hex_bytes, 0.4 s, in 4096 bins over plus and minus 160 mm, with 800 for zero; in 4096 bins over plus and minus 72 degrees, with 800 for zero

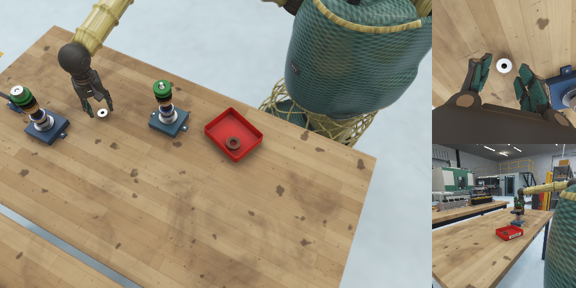R -395 914 657, 0 100 0, -91 0 -41, 56. Camera 966, 1 87 49, 100 -1 0

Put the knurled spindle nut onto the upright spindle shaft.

80A80486180080080080F
